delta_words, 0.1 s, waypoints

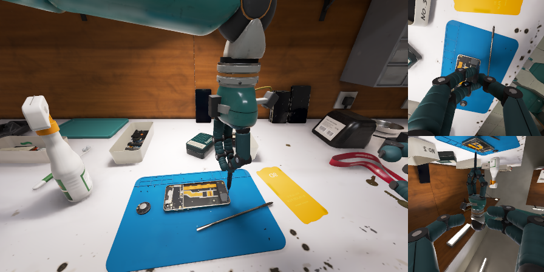R 220 115 142, -87 0 49, -49 1 -87, 33, tips 0 -26 130, 12 25 131, -12 24 131. L 48 186 234, 0 100 0, 33 0 -94, 0, tips 0 9 145, 12 -7 147, -12 3 143. Base. Head -1 29. Camera 1047, 0 48 88, 100 0 0

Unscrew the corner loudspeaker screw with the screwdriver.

R right 0 open 1t500500500i500500500m500500500 L left 3 down 1 near 2 ccw 23t500489495i500517492m500502499 B501501500 E500497
